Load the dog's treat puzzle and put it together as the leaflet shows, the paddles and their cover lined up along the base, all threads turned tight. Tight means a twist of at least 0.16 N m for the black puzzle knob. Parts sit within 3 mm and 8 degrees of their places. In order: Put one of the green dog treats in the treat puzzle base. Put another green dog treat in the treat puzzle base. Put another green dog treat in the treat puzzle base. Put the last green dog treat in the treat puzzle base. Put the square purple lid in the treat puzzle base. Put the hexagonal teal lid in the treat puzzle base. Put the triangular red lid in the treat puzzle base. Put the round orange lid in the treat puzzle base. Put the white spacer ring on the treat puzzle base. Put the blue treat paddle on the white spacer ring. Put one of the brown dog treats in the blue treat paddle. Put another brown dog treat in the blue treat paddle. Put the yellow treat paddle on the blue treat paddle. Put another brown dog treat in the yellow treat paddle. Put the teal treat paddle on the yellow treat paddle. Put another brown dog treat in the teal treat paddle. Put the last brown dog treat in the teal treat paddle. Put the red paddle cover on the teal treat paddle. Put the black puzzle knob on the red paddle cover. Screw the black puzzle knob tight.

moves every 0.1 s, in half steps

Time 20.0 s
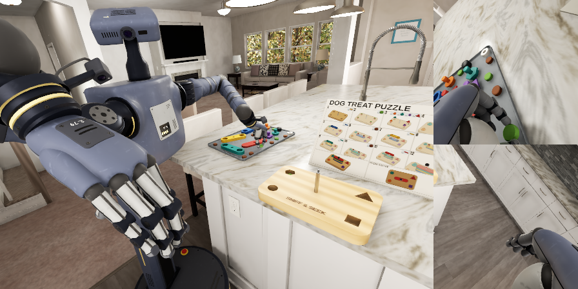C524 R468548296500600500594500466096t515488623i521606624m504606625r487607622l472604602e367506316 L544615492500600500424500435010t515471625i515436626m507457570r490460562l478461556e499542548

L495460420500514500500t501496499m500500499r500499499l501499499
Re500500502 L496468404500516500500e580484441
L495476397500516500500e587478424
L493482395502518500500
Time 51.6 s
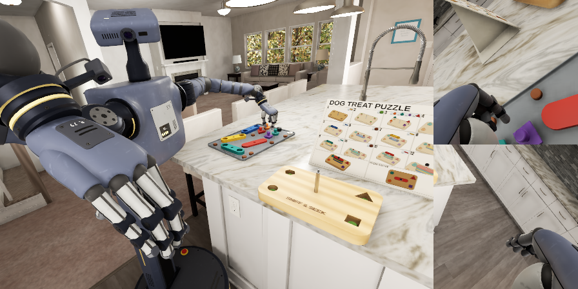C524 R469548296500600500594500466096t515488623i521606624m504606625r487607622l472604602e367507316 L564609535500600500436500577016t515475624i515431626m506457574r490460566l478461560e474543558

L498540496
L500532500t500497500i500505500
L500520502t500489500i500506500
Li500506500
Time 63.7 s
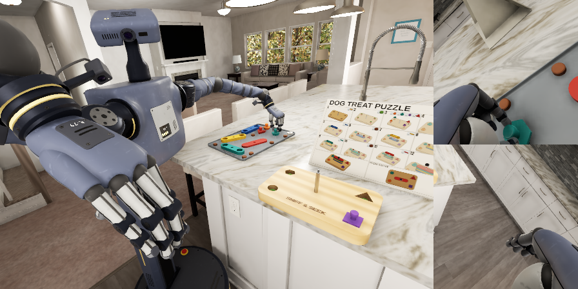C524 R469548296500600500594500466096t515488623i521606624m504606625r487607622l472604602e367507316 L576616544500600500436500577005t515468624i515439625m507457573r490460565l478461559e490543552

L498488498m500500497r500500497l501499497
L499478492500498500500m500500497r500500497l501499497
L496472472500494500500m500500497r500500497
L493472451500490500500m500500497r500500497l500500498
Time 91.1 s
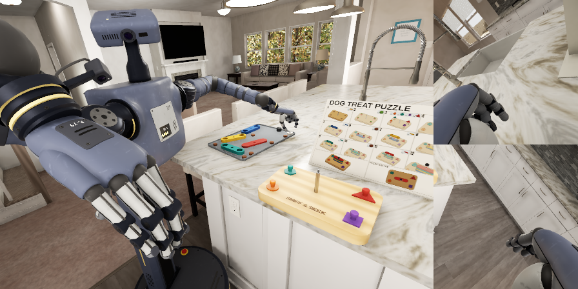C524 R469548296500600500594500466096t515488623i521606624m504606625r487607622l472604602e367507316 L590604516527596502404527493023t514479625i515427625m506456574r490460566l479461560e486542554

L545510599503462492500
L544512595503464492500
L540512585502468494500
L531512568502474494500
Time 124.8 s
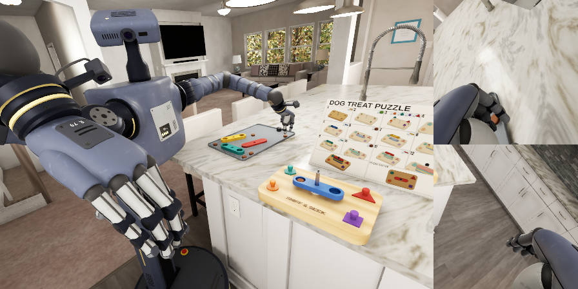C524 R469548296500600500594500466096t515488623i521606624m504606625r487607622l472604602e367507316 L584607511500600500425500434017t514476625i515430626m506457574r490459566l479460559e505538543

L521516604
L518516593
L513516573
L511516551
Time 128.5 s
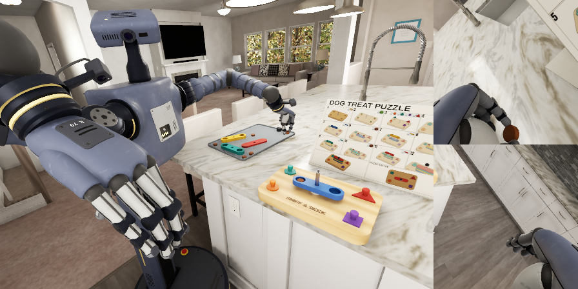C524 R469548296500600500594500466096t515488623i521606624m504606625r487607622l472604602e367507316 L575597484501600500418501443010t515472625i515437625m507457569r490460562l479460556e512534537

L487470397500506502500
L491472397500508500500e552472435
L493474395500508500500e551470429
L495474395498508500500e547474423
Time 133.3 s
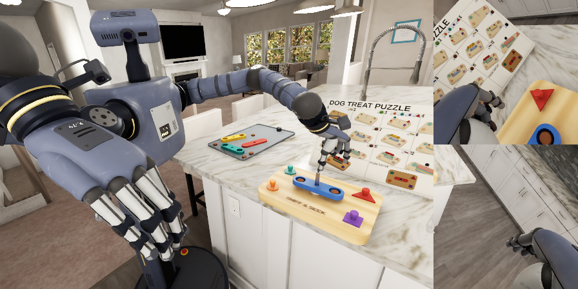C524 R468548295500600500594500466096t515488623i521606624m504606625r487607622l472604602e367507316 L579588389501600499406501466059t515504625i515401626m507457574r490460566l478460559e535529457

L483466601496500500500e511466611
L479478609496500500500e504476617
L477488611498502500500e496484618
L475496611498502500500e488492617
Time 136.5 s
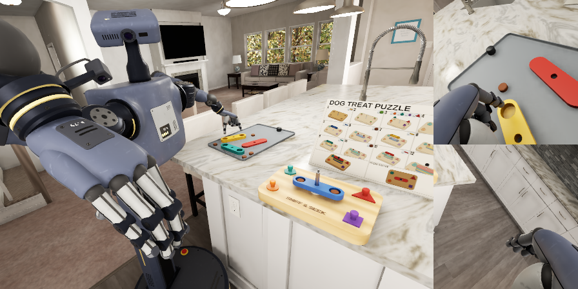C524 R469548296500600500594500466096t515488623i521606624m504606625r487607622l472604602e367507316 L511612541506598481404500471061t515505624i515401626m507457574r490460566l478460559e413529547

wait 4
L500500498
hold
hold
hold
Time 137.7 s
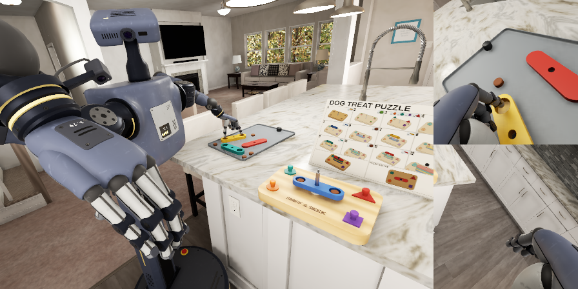C524 R469548296500600500594500466096t515488623i521606624m504606625r487607622l472604602e367507316 L511618540506598480404500470061t515505624i515401626m507457574r490460566l478460559e416531549

L500522500t500494500i500509500e510504507
Le504502502
Lt500495500i500508499
Lt500495500i500499499
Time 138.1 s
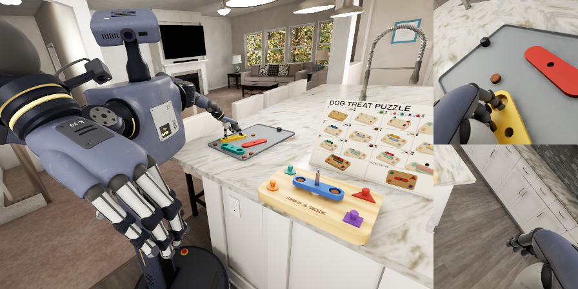C524 R468548296500600500594500466096t515488623i521606624m504606625r487607622l472604602e367507316 L511621540506598481404500470052t515500624i515409626m507457574r490460566l478460559e418532550

L500500500t500491501i500504501m500500499
Lt501484500i501513501m500500497r500500497l500500498
L500498500t501480500i501522501l501500497
L500488496m500500497
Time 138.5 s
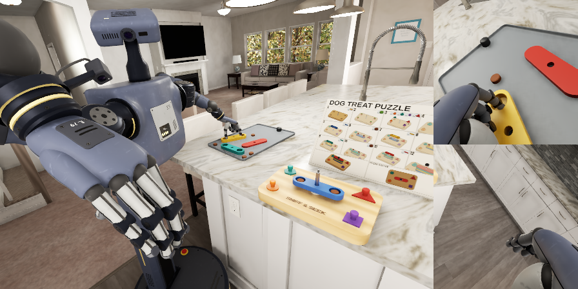C524 R469548296500600500594500466096t515488623i521606624m504606625r487607622l472604602e367507316 L512621540506598481404500470048t515496625i515408626m507457572r490460564l478460558e418532550

L503476490498502500500t500480499i501523499m500500497r500500497l501499498
L512468473498506500500m500500497l501500498
L521466451500510500500m500500497r500500497l500500498e508502503
L529464430500514500500t501478499i501521499m500500497r500500497l500500498
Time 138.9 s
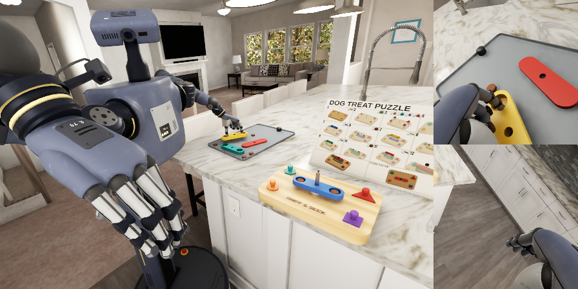C524 R469548296500600500594500466096t515488623i521606624m504606625r487607622l472604602e367507316 L514615534505598480403500474048t515497624i515410626m507457568r491460561l479460555e419529550

L536462414500518500500
L540464406500520500500m500500497r499499497l500499498
L541466403500520500500
L541468401500520500500e570532529
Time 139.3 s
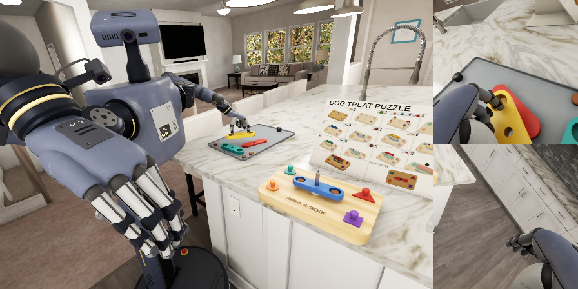C524 R468548296500600500594500466096t515488623i521606624m504606625r487607622l472604602e367507316 L522607514502598480401500488048t515497624i515410626m507457565r490459558l479459553e428533554

L541470401500522500500m500499498r500499499l500499498
L543472401498522500500
L543474401498522500500
L543474399498520500500m500499499r500498499
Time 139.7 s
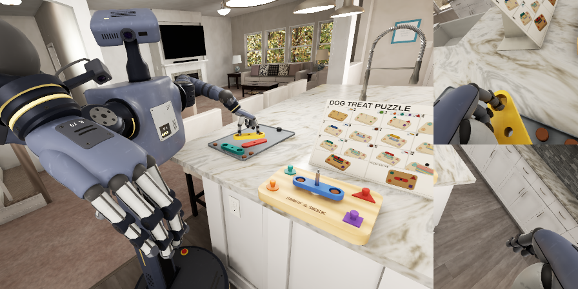C524 R468548296500600500594500466096t515488623i521606624m504606625r487607622l472604602e367507316 L530601493499598479400500505049t515497624i515410626m507456563r490458557l478458551e450538559

L541474399500520500500
L541474399500520498500
L541474399500522498500
L541476399500522500500
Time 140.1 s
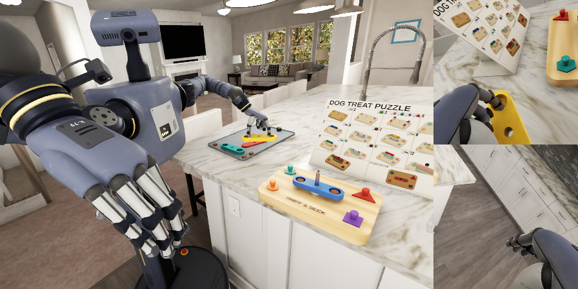C524 R469548296500600500594500466096t515488623i521606624m504606625r487607622l472604602e367507316 L539595470496598480402500520049t515497624i515410626m507455562r490457556l478458551e479541556

L541478399500520500500
L541478399500520500500
L541478399498522498500e608496437
L541480399498522498500
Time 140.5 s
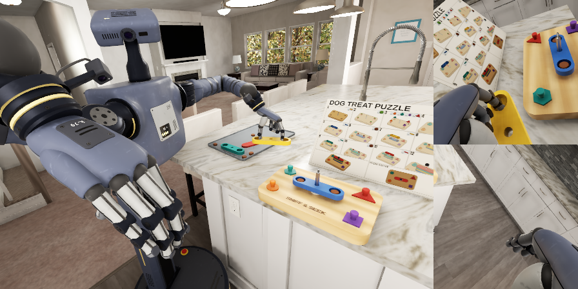C524 R469548296500600500594500466096t515488623i521606624m504606625r487607622l472604602e367507316 L548591448492598481407500536049t515497624i515410626m507455562r490457556l478458551e504542544

L541480399500520500500
L541482399500520500500
L541484399498522498500
L541486399498522498500e562490414
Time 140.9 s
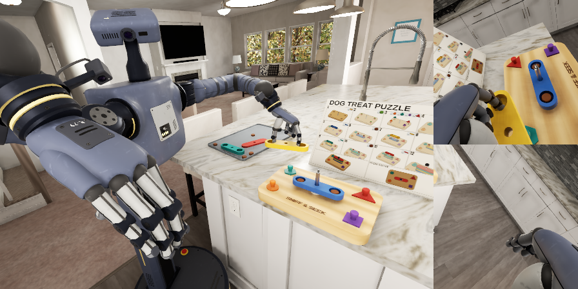C524 R469548296500600500594500466096t515488623i521606624m504606625r487607622l472604602e367507316 L557587426490598482414500550049t515497624i515410626m507455562r490457556l478458551e522541526

L541488399500520500500e558490406
L543490399500520500500e550496405
L543494399498520498500e542500405
L538502410498518498500e532500412
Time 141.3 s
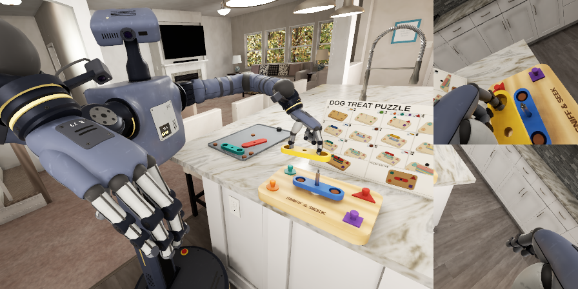C524 R469548296500600500594500466096t515488623i521606624m504606625r487607622l472604602e367506316 L566585403486598484423500563049t515497624i515410626m507455562r490457556l478458551e534539505

L531508426498516498500
L521516451498510498500
L514518473498506500500
L507514490
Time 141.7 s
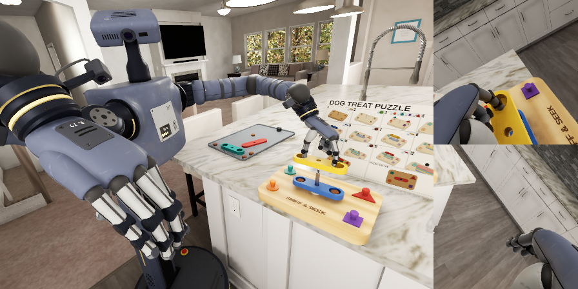C524 R469548295500600500594500466096t515488623i521606624m504606625r487607622l472604602e367507316 L570588391485598485429500570049t515497624i515410626m507455562r490457556l478458551e537541493

hold
hold
hold
hold
hold
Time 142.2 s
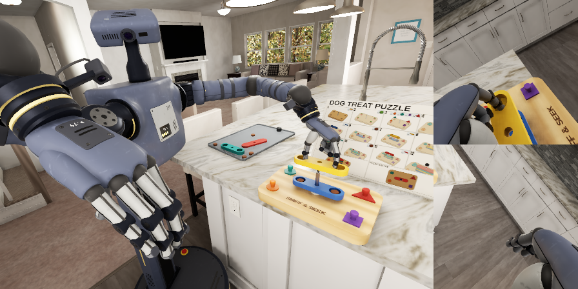C524 R469548296500600500594500466096t515488623i521606624m504606625r487607622l472604602e367507316 L571589391485598485429500570049t515497624i515410626m507455562r490457556l478458551e537542493

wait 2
L500508500
L500518500
L500524500
L500524500
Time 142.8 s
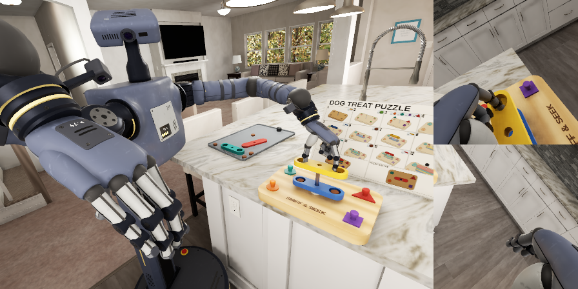C524 R469548296500600500594500466096t515488623i521606624m504606625r487607622l472604602e367507316 L571592391485598485429500570049t515497624i515410626m507455562r490457556l478458551e537543493

L500528500
L500530500
L500536500
L500544500
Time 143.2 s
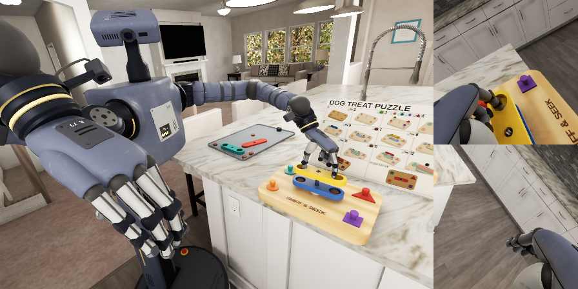C524 R468548296500600500594500466096t515488623i521606624m504606625r487607622l472604602e367507316 L571599391485598485429500570049t515497624i515410626m507455562r490457556l478458551e537547492

L500538500
L500526500
L500512500
L500504500
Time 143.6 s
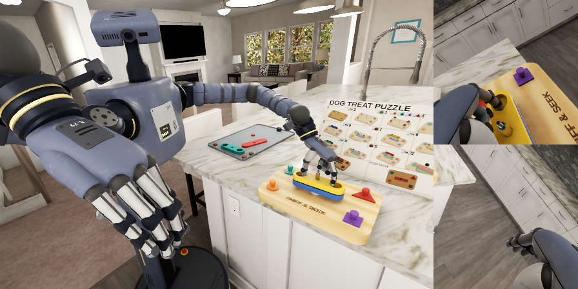C524 R469548296500600500594500466096t515488623i521606624m504606625r487607622l472604602e367507316 L571605391485598485429500570049t515497624i515410626m507455562r490457556l478458551e537550492

hold
hold
L500502500
L500504500t501484500i501515500e500496500
Lt500495500i500505500e500494500
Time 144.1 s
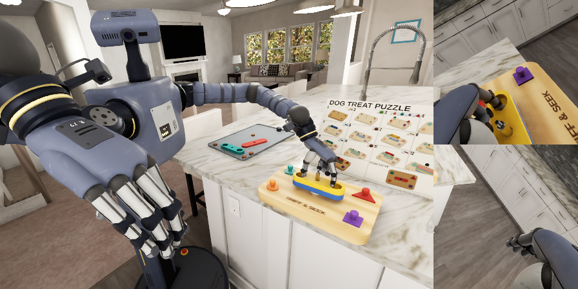C524 R469548296500600500594500466096t515488623i521606624m504606625r487607622l472604602e367507316 L571606391485598485429500570050t515497624i515410626m507455562r490457556l478458551e537550492

L500498500t500501500i500499500
L500496500t500502500i500498500
L500492500t500503500i500497500
L500480500t500504500i500496500
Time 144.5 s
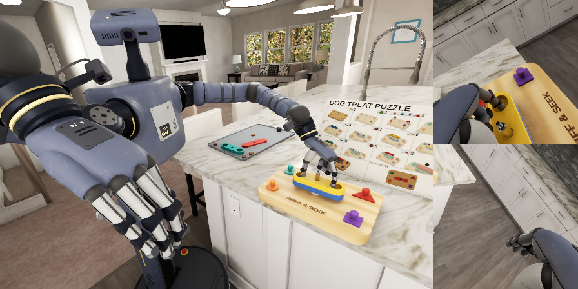C524 R469548296500600500594500466096t515488623i521606624m504606625r487607622l472604602e367507316 L571604390485598485429500570054t515500624i515407625m507455562r490457556l478458551e537549492

L502470504502500500500t500506500i500494500m500501505r500502504l500502504
L505468520502502500500m500502507r500501503l500501503
L509472543500504498500m500501508r500502507l501502506
L515482571500506498500m500500506r500500504l500500504
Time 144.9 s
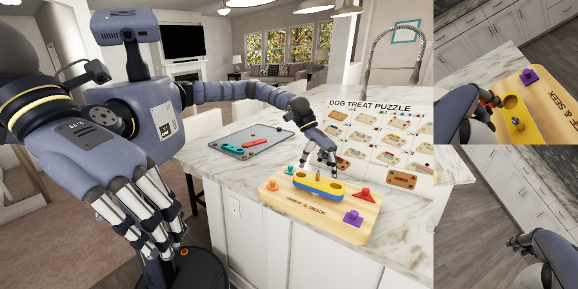C524 R468548295500600500594500466096t515488623i521606624m504606625r487607622l472604602e367507316 L572598397486598486430501571062t515506624i515401625m507457570r490459561l478460555e536546496

L520488594502508498500t500495500i500504500m500500505r500501506l501501505
L519492606502508498500t500487500i500512500r500501504e473494576
L517496609502510498500e467490580
L513498609502510498500t500488500i500511500
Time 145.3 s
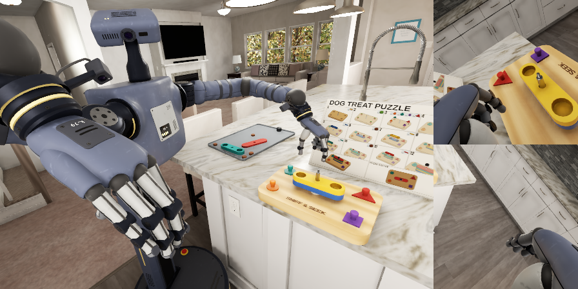C524 R469548296500600500594500466096t515488623i521606624m504606625r487607622l472604602e367507316 L577597420487598488435501576044t515494624i515412625m507457574r490460566l479461559e530545513

L509500611502510498500t500488500i500511500
L502502612502510498500t500488500i500512500
L498504612504510498500t500489500i500512500
L492504612504512498500t500491500i500505500
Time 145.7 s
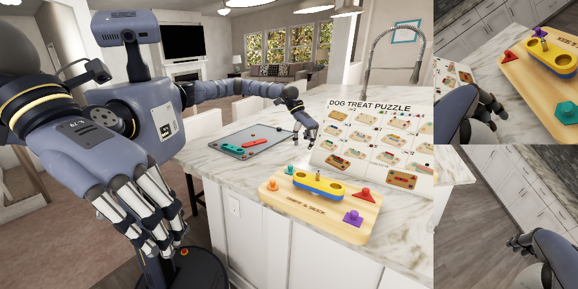C524 R469548296500600500594500466096t515488623i521606624m504606625r487607622l472604602e367507316 L577597444488599491441500581024t515481624i515426626m507457574r490460566l479461559e520546528

L485504609502512498500t500493500i500506500
L477506609502512498500t500498500
L471508606502512498500i500502500
L463508604502512498500t501495499i501507499m500500499r500500499
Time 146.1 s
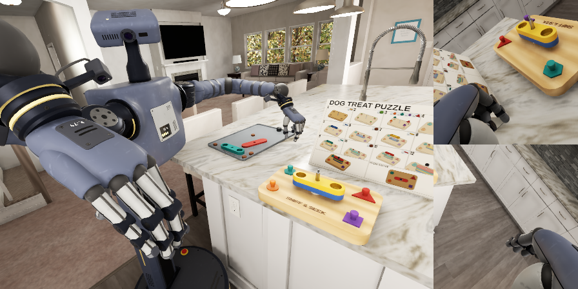C524 R469548296500600500594500466096t515488623i521606624m504606625r487607622l472604602e367507316 L572599468490599493448501586019t515477624i515430626m507457574r490460566l479461559e507546542

L453508601502512496500t500499500i500501500m499500500r499500500
L445510597504512496500t501496499i501506499
L438510592504514498500t500501500i500498500r500500501
L430510586502514498500m500500501
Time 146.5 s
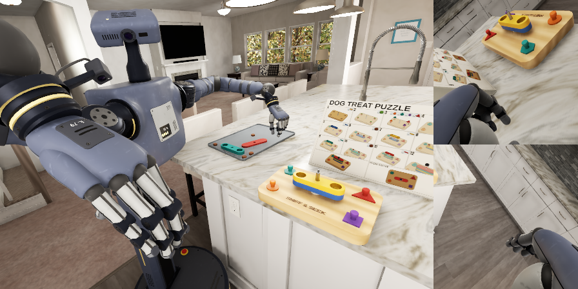C524 R469548296500600500594500466096t515488623i521606624m504606625r487607622l472604602e367507316 L560601489492600496457500590014t515474624i516433625m506457574r490460566l479461559e490543552

L423510579502512498500
L415512572502512498500e408480528
L411512568500512498500e404482522
L408510562500512498500e403486516
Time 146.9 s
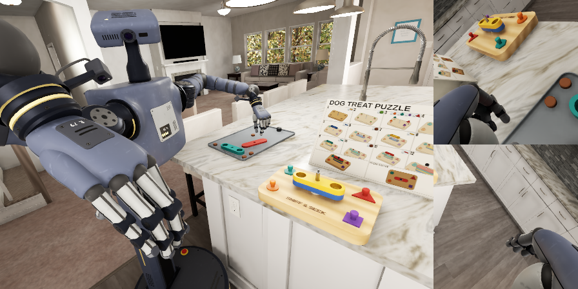C524 R469548296500600500594500466096t515488623i521606624m504606625r487607622l472604602e367507316 L541603505494600497465500594016t515475624i516431625m506457574r490460566l479461559e470538558

L404512556502512498500e399482509
R500500500 L401514547502512498500
L397512543502510498500
L395512539500510498500
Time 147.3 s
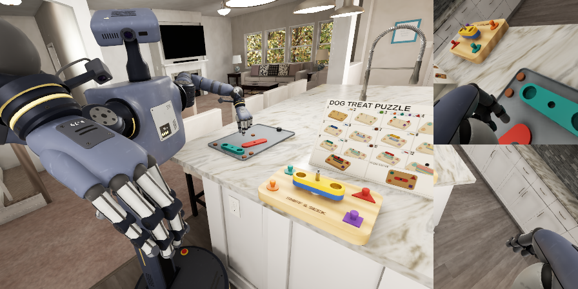C524 R469548296500600500594500466096t515488623i521606624m504606625r487607622l472604602e367507316 L519606516497600499473500596016t515475624i516431625m506457574r490460566l479461559e448534559

L393514535500510498500
L394514531500510498500
L394512527502508498500
L402512522502508498500
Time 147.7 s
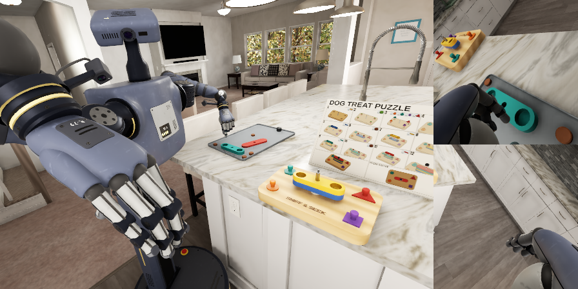C524 R469548296500600500594500466096t515488623i521606624m504606625r487607622l472604602e367507316 L496609522500600500479500598016t515475624i516431625m506457574r490460566l479461559e426531553

L415514516500508500500
L437514510
L459512507500502500500
L482508505e489488491
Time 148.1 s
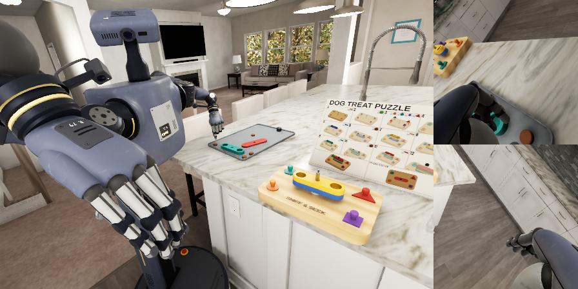C524 R468548296500600500594500466096t515488623i521606624m504606625r487607622l472604602e367507316 L484611524501600500482500598016t515475624i516431625m506457574r490460566l479461559e413529547

L496502502
hold
hold
L500512500e516490507
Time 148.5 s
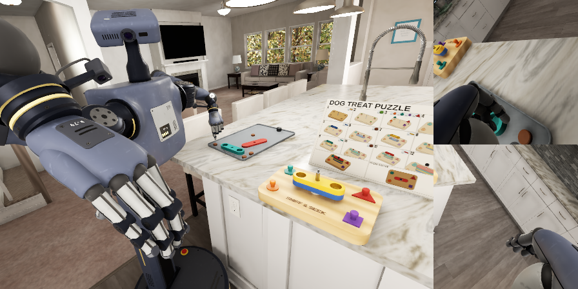C524 R469548296500600500594500466096t515488623i521606624m504606625r487607622l472604602e367507316 L484612524500600500483500598016t515475624i516431625m506457574r490460566l479461559e414528547

L498528500e521484509
L498538498e525494512
L500540498e527498514
L500532500e525494512
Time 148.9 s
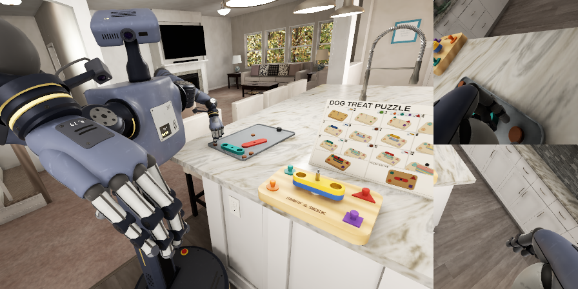C524 R469548296500600500594500466096t515488623i521606624m504606625r487607622l472604602e367507316 L484620524500600500483500598016t515475624i516431625m506457574r490460566l479461559e419526549

L500524500t500497500i499503500e521496509
L500514500t500496500i500509500
Li500504500
L500502500t500497500i500505500
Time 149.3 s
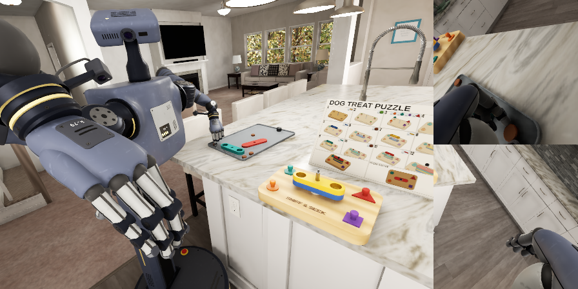C524 R469548296500600500594500466096t515488623i521606624m504606625r487607622l472604602e367507316 L484622524500600500483500598011t515472624i515436625m506457574r490460566l479461559e422526551

Lt500499500i500502499r500500499
Lt500498499i500504499m500500498r500500498l500500499
Lt500497499m500500497r500500497l500500498
L500498500r500500497
L500488500m500500497l500499498
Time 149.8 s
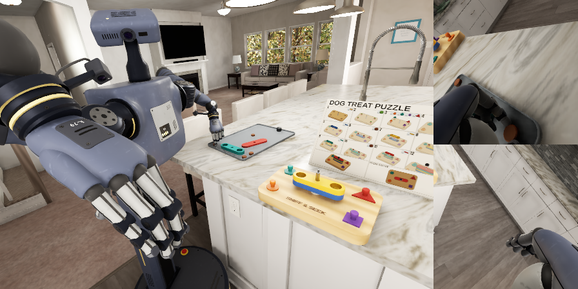C524 R469548296500600500594500466096t515488623i521606624m504606625r487607622l472604602e367507316 L484622524500600500483500598011t515472624i515437625m506457572r490460564l479461558e422526551

L504476496500502500500r500499498
L521466489
L539460483500502500500
L564460470500504500500
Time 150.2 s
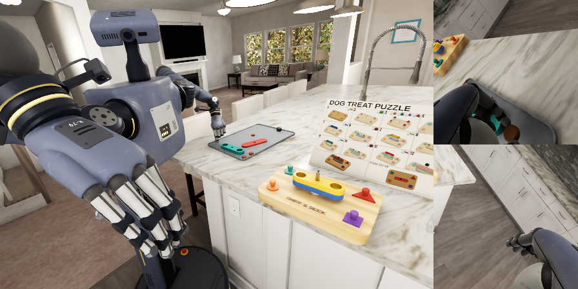C524 R468548296500600500594500466096t515488623i521606624m504606625r487607622l472604602e367507316 L488615522500600500484500599011t515472624i515437625m506457570r490459562l478460556e423523551

L581464461500504502500
L589470454500504500500
L594474450500506500500
L592476444500506500500
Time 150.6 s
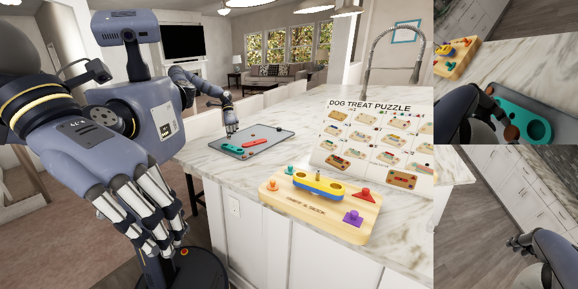C524 R469548296500600500594500466096t515488623i521606624m504606625r487607622l472604602e367507316 L507608512499600500488500599011t515472624i515437625m506457570r490459562l478460556e440525557

L590478442500506498500
L588480438498506498500
L587484436498506500500
L585486432500506500500
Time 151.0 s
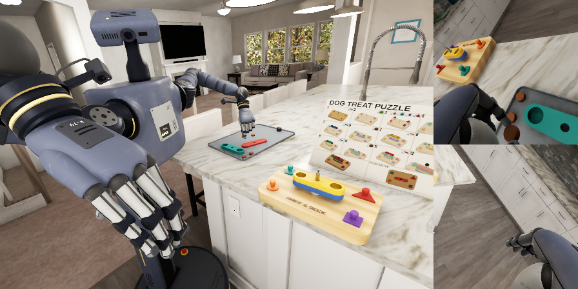C524 R468548296500600500594500466096t515488623i521606624m504606625r487607622l472604602e367507316 L526604499499600500492500600011t515472624i515437625m506457570r490459562l478460556e462531559

L583486429500506498500
L579486425500504498500
L575486421500506498500
L572488419500506498500
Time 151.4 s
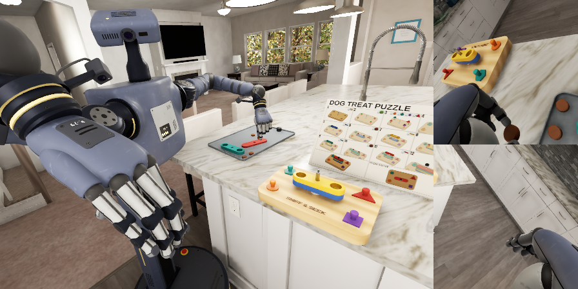C524 R469548296500600500594500466096t515488623i521606624m504606625r487607622l472604602e367507316 L543601482500600500497500600011t515472624i515437625m506457570r490459562l478460556e485540554

L568490416500506498500
L564490412500506500500
L562492410500506500500
L558492408500506498500e587520432
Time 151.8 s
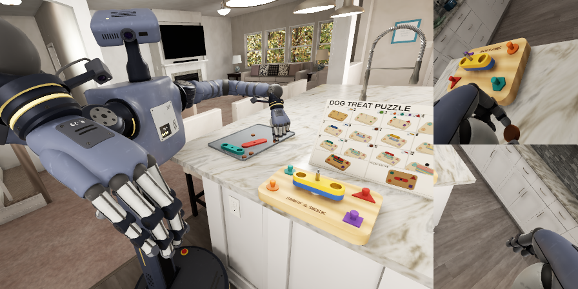C524 R469548296500600500594500466096t515488623i521606624m504606625r487607622l472604602e367507316 L558599463499600500502500600011t515472624i515437625m506457570r490459562l478460556e506549542

L552492405500506498500
L549492403500506498500
L545494401500506498500
L541496399498506498500
